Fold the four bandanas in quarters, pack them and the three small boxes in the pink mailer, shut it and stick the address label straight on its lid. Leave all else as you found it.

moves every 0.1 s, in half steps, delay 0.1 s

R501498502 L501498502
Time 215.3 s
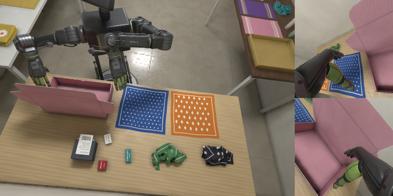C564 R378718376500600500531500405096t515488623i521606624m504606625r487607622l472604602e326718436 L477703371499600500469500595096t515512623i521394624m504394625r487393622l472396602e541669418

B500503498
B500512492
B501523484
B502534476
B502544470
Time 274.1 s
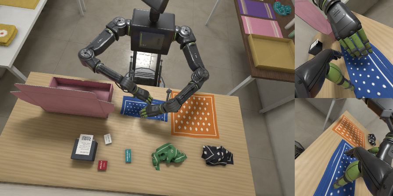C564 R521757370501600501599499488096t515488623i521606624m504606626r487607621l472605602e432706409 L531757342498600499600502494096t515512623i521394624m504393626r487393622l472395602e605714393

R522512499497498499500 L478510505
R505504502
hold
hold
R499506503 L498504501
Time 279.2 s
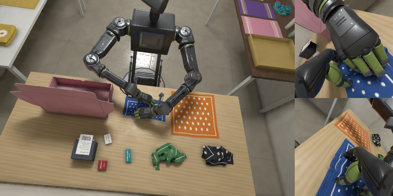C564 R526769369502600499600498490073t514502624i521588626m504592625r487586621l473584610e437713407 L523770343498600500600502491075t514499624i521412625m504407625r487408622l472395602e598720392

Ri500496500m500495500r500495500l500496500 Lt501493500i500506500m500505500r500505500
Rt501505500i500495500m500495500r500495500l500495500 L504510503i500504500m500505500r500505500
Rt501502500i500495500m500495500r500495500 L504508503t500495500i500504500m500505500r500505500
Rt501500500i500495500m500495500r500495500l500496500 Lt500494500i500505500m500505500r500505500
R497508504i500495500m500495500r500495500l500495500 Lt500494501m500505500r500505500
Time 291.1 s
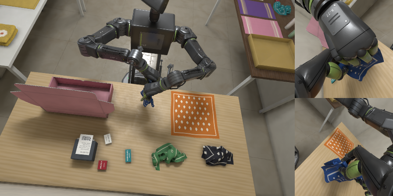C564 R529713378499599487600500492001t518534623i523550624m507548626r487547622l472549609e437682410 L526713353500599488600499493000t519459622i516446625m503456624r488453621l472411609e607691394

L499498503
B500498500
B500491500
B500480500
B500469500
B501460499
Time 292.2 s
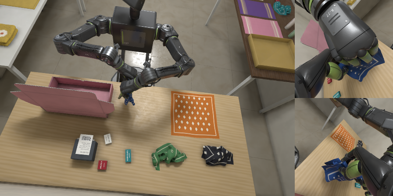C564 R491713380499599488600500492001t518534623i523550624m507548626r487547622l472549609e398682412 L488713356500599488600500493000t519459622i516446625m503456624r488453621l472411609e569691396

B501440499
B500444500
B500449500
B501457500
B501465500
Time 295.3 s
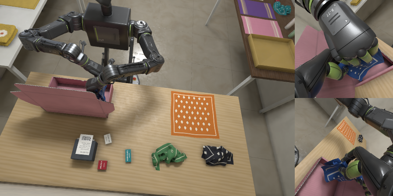C564 R452715380499599487600500492001t518534623i523550624m507548626r487547622l472549609e360684415 L449715356500599488600499493000t519459622i516446625m503456624r488453621l472411609e529692397

R489536488 L489536488
R495540496 L496538497
R504542503 L505542502
R508544502 L508544502
R508544502e503514496 L508544502
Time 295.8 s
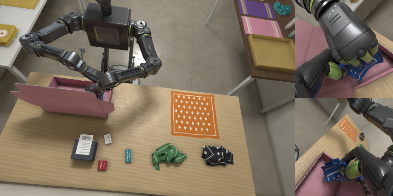C564 R450727378500599488600499492001t518534623i523550624m507548626r487547622l472549609e359691414 L448727353500599488600499493000t519459622i516446625m503456624r488453621l472411609e530699396

R507544501 L507544501e514520504
R503544501 L503542501
R497544504 L497542504
R486540503 L487542505
R475538505 L477536504
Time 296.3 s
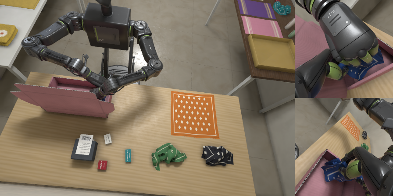C564 R451739378500599488600499492001t518534623i523550624m507548626r487547622l472549609e358696414 L448739353500599488600499493000t519459622i516446625m503456624r488453621l472411609e531705397

R471536505 L471534505
R468532504 L468532504
R466530505 L466530505
R466530505 L466528505
R466530505 L468528504
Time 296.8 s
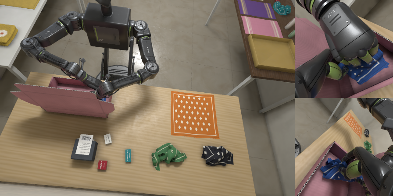C564 R442749378500599487600499492001t518534623i523550624m507548626r487547622l472549609e351702419 L440749354500599488600499493000t519459622i516446625m503456624r488453621l472411609e525709395

R466528505 L468530504
R468530504 L468530504
R468530504 L469530506e470510496
R468530504 L469528506e474508498
R468530504501500502500 L468528504
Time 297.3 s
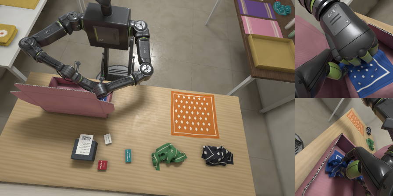C564 R434757379500599487600499492001t518534623i523550624m507548626r487547622l472549609e345706423 L431757355500599488600499493000t519459622i516446625m503456624r488453621l472411609e518712395

R467530507e481510520 L468530504
R469528506e483506519 L470526503
R475520505 L475520505
R483514503 L484512504
R492506502 L495506503
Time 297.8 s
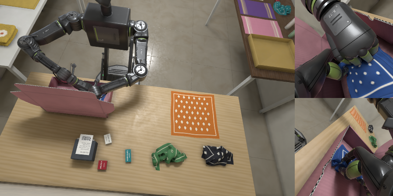C564 R425765380500599488600499491001t518534623i523550624m507548626r487547622l472549609e341709429 L423765355500599488600499493000t519459622i516446625m503456624r488453621l472411609e510716395

L501500502
hold
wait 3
R504498503
R505498502 L504498503
hold
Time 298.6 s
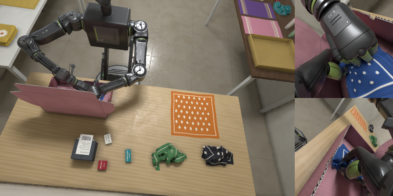C564 R424766380500599488600499491001t518534623i523550624m507548626r487547622l472549609e340709429 L422766355500599488600499493000t519459622i516446625m503456624r488453621l472411609e510716395

hold
hold
R501496502t500522491i498491496m498492495r500503501l499503502 Lt499483492i503515493m502502498r499496501
Rt498503499i499510501m497509500r499515502l496516504 L501496502t497503500i504498499m500486503r498486503l500499500
Rt497479502i500530502m499533501r500536501l498533502 Lt496527503i503474501m499463503r499467503l500498499
Rt498471501i499536501m498538499r500533500l502531499 Lt496536503i503471501m500463502r498462500
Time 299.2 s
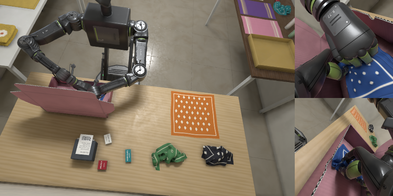C564 R424766380500599488600499491013t516532623i522561626m505560627r486563624l468566613e340709429 L422766355500599488600499493010t517465622i519440625m503440627r486438624l472411609e510716395

R501498502t499470501i499528500m499530498r501521498l503522497 Lt498533502i502474500m501475499r500472498l501498499
Rt500485500r501510498 Lt499516500i501485499m501487498l500498499
Rt500495500r501507499l501508498 Lm500493499r502496498l500496499
Rm500501500l501506498 Li500497500
hold
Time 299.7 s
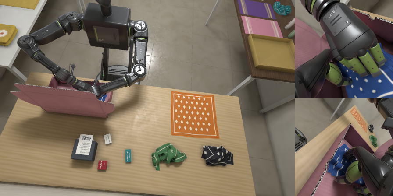C564 R424766380500599488600499491070t515504624i521589626m504589625r488589622l473589609e340709429 L422765355500599488600499493070t515496625i521411626m504411626r487411622l473410609e510716395

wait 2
R501496502
L501496502
R501496502
L501496502
R501496502 L501496502
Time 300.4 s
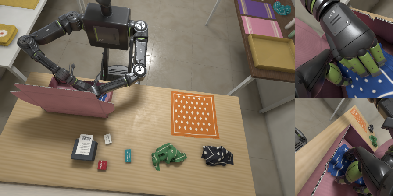C564 R424765380500599488600499491070t515504624i521589626m504589625r488590622l473592608e340709429 L422765355500599488600499493070t515496625i521411626m504411626r487410621l473409608e510716395

hold
R501496502 L501496502
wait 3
R497490502 L497490504
R493482504 L493482504
R490474503 L489474504
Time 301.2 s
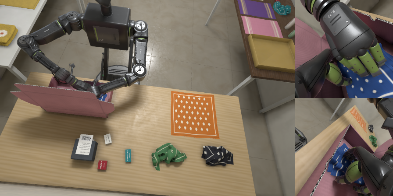C564 R423764380500599488600499491070t515504624i521589626m504589625r488590622l473592608e339708430 L421764356500599488600499493070t515496625i521411626m504411626r487410621l473409608e509715394

R488470502 L488468502
R490466503 L490466503
R495464503 L495466503
R497464502 L497464502
R497464502 L497464504
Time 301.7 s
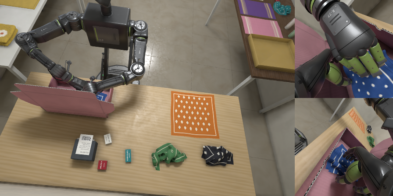C564 R420756380500599488600499492070t515504624i521589626m504589625r488590622l473592608e338705432 L418756356500599488600499493070t515496625i521411626m504411626r487410621l473409608e506711394

R497464504 L497464506
R500464504 L499464507
R502470503 L501472506e500482500
R501480502 L502480503e500484500
R501490502 L501488502
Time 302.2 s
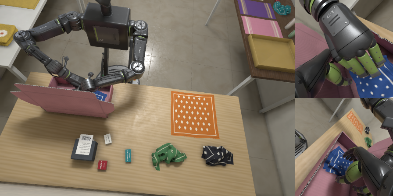C564 R419747381500599488600499492070t515504624i521589626m504589625r488590622l473592608e337702432 L417747357500599488600499493070t515496625i521411626m504411626r487410621l473409608e506706394

R501496502
hold
hold
R493480508 L516478505
R484460516 L530458509
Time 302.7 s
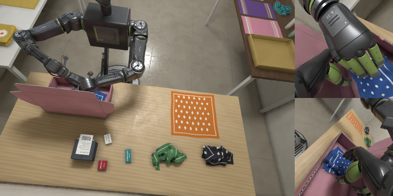C564 R419746381499599488600500492070t515504624i521589626m504589625r488590622l473592608e337702433 L417746357500599488600499493070t515496625i521411626m504411626r487410621l473409608e507705394

R475442521e482476526 L542438513
R470436521e482472529 L549432518
R470444517500504500500 L552440515500496500500
R472460511502510499500 L550454511503490501500
R473470506503520498500 L551464509504480500500
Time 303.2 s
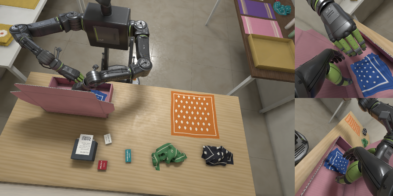C564 R411732385499599487599499489070t515504624i521589626m504589625r488590622l473592608e332696441 L429731360500599488600500495070t515496625i521411626m504411626r487410621l473409608e519698394

R476476502505526497500 L549470510505472502500e549476510
R477478504505530497500 L549472510504470503500
R477480504504530500500 L549474510504472503500
R478482501504530500500 L548476508505470502500
R479484500503530498500 L547478506505470502500
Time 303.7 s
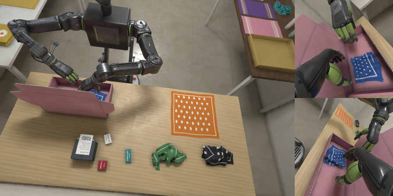C564 R404726386499600492593498464070t515504624i521589626m504589625r488590622l473592608e329695447 L442723362500600492598501520070t515496625i521411626m504411626r487410621l473409608e533693398

R479486500503530498500 L545480507504470500500
R481486499503530498500 L544482505504470500500
R484488500503530498500 L544484505504470503500
R486492499503528498500 L544488505504470503500
R488492495503528498500 L545490503505470502500e530488517
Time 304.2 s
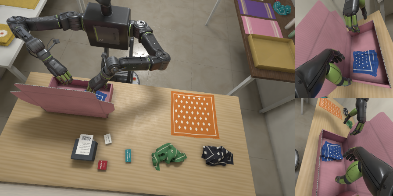C564 R398724385499600496579498439070t515504624i521589626m504589625r488590622l473592608e327694452 L454719364500600496588501548070t515496625i521411626m504411626r487410621l473409608e544690403

R490494494504528500500 L541492500505472502500e529486518
R493496495504524500500 L530494501503478501500
R496496497502516499500 L522496502502486499500
L513498502502492499500
R501498502500502500500
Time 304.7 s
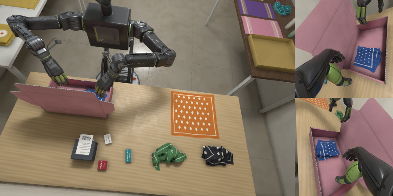C564 R396723384500600500565500424070t515504624i521589626m504589625r488590622l473592608e327694452 L462718364500600500576500565070t515496625i521411626m504411626r487410621l473409608e549688406

hold
hold
B500502500
L501498502 B500506500
B500512500
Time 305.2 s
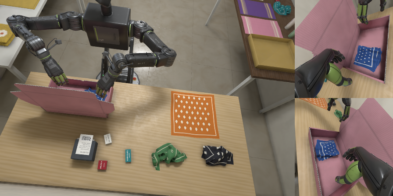C564 R397723384500600500565500424070t515504624i521589626m504589625r488590622l473592608e328694452 L463718364501600500576499565070t515496625i521411626m504411626r487410621l473409608e550688406

B500519500
B500526499
B500533499
B500538500
B500543500
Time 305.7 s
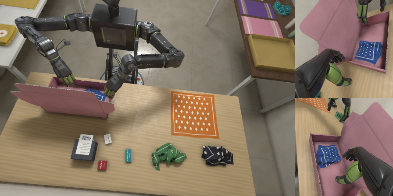C564 R412723383500600500565500424070t515504624i521589626m504589625r488590622l473592608e343693451 L478718363500600500576500565070t515496625i521411626m504411626r487410621l473409608e566688405

R499498503 B500549499
B500553499
B500558500
B500561500
B500565499
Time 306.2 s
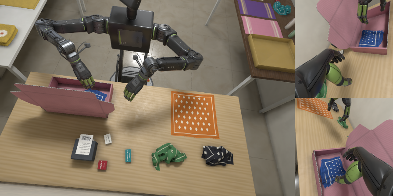C564 R438723381500600500565500424070t515504624i521589626m504589625r488590622l473592608e366694450 L505718361500600500576499565070t515496625i521411626m504411626r487410621l473409608e588688403

B500567499
B500569499
B500570500
B500571500
B500571499
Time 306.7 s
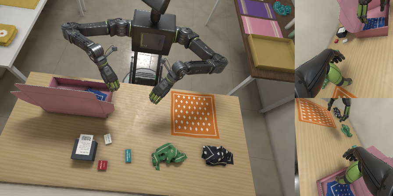C564 R480723378500600500565500424070t515504624i521589626m504589625r488590622l473592608e411694447 L546718357500600500576500565070t515496625i521411626m504411626r487410621l473409608e633688399

B500570499
B500569499
B500567499
B500564499
B500561500
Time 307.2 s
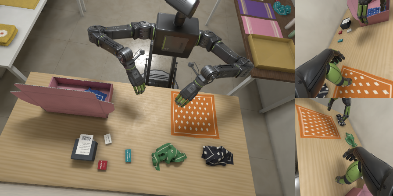C564 R513723375500600500564500423070t515504624i521589626m504589625r488590622l473592608e441694445 L580718355500600500576500565070t515496625i521411626m504411626r487410621l473409608e663688396

B500557500
B500554499
B500548499
B500544500
B500537500
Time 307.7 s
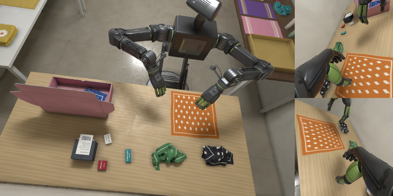C564 R543723373500600500564500423070t515504624i521589626m504589625r488590622l473592608e472694443 L609718352500600500576500565070t515496625i521411626m504411626r487410621l473409608e694688393

B500532499
B500526499
B500519500
B500513500
hold
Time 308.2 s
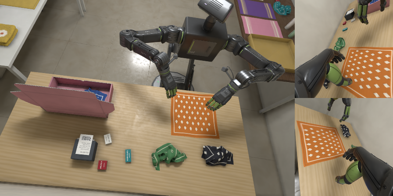C564 R558723372500600500564500423070t515504624i521589626m504589625r488590622l473592608e489694441 L624718351500600500576500564070t515496625i521411626m504411626r487410621l473409608e711688392

hold
hold
hold
hold
hold
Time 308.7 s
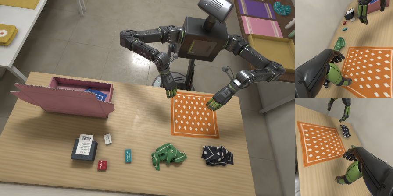C564 R557723372500600500564500423070t515504624i521589626m504589625r488590622l473592608e489694441 L623718351500600500577500564070t515496625i521411626m504411626r487410621l473409608e711688392

R510498492500506500500t500492500i500509500m500508500r500508500l500507497 L512500500500494500500t500509500i500491500m500491500r500491500l500492497
R515500482500514500500t500491500m500509500r500509500 L520504498500486500500
R523506471498522501500 L529512498498478501500r500493500
R527512467498526501500 L535520497498472501500
R530518467500528500500 L537526496500470500500
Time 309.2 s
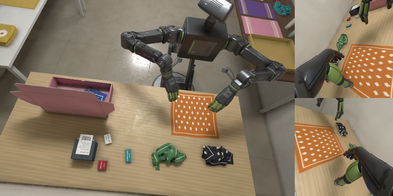C564 R561724367500600500554500416088t515495624i521598626m504598625r488598622l473598605e491693437 L628720350500600500568500574088t514505625i521402626m504402626r487402621l473403606e714688393

R529522470500528500500 L532530496500470500500
R528528473498528501500 L529536498500470500500
R528530476498528501500 L528538496500470500500
R528534480498528501500 L526540497500472500500
R529536482497528499500 L524544498500472500500
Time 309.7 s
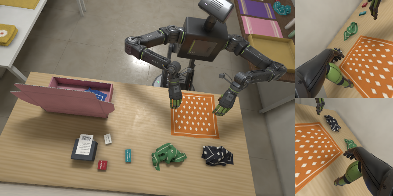C564 R569732359500600500530500404088t515495624i521598626m504598625r488599622l473599605e497692426 L636730349500600500544500590088t514505625i521402626m504402626r487401621l473403606e719691396

R528544484497528499500e529502461 L522550499497470499500e506514503
R529550486497528499500 L520556498497470499500e504516500
R528558489497530499500 L518566499498470501500e497528495
R526566493498528501500 L515570498497472502500e497530495
R519556494498522501500 L510558501496478500500e494526494
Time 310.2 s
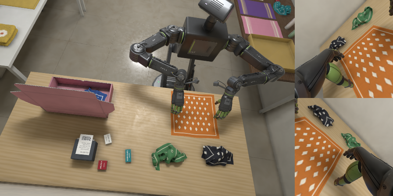C564 R577748354500600499500499400088t515495624i521598626m504598625r488599622l473599605e507695413 L642748347499600498514502599088t514505625i521402626m504402626r487401621l473403606e720698396

R514540497497516499500 L506542503497486499500
R507518501 L502520503
L501504502500498500500
hold
hold
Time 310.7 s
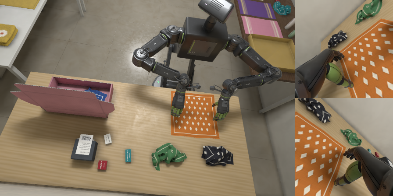C564 R579754354500600498493498400088t515495624i521598626m504598625r488599622l473599605e510698410 L643754347499600497508503600088t514505625i521402626m504402626r487401621l473403606e719702395

hold
hold
R498498501
R497498502
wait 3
R503508501 L503508501
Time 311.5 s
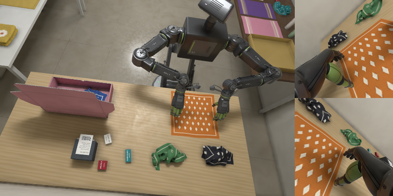C564 R578754353500600498493498400088t515495624i521598626m504598625r488599622l473599605e509699411 L643754347499600497508503600088t514505625i521402626m504402626r487401621l473403606e719702395

R504520500 L507520501
R506532499 L510532501
R505540497498502501500 L512538500
R505544497 L512540500
R506542499 L512538500
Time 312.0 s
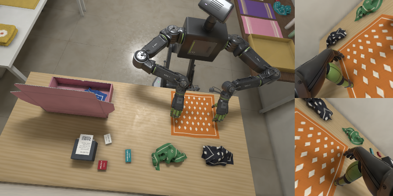C564 R580762353500600497492497400088t515495624i521598626m504598625r488599622l473599605e511704409 L646762347499600498508503600088t514505625i521402626m504402626r487401621l473403606e721706396

R506532499500500500500 L510530501501500497500
R504520500e506504494 L507520501
R501508502 L503510501500500500500e500500500
R498500501
hold
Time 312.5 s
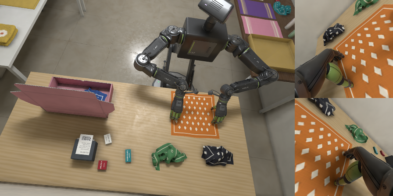C564 R581769352500600498492498400088t515495624i521598626m504598625r488599622l473599605e513705408 L647769347500600498508502600088t514505625i521402626m504402626r487401621l473403606e721708397

hold
R501498502
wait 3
L498498501
hold
hold
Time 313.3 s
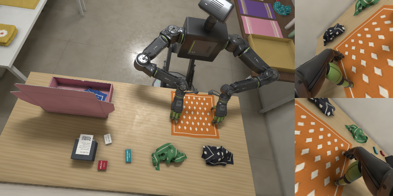C564 R581769352500600498492498400088t515495624i521598626m504598625r488599622l473599605e513705407 L647769347500600498508502600088t514505625i521402626m504402626r487401621l473403606e721708397

hold
R499500503
R499504503 L499502503
R500506500 L499506503
R500506500 L501508502
R499508503t500501500 L501508502
R499508503t500502500 L501510502t501499500
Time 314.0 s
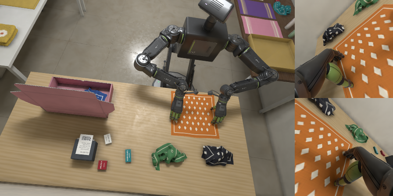C564 R581770352500600498492498400089t515494624i521598626m504598625r488599622l473599605e513706407 L647770347500600498508502600088t514506624i521402626m504402626r487401621l473403606e721709397

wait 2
R499508503t500503501 Lt501498500m500499499
R499508503
Lt501497501m501498500
hold
Rt501504501
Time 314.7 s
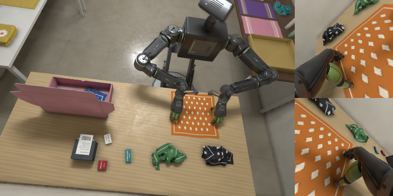C564 R581770352500600498492498400089t515494624i521598626m504598625r488599622l473599605e513706407 L647770347500600498508502600089t515506624i521402626m504402625r487401621l473402606e721709397

Lt501497501
R499508503501500502500 L499508503500500500500t501497501
R498508501503500501500t501504501 Lt501496501
Rt501504501 L501506502500500500500m500499501
R499508503
L501508502t502497500
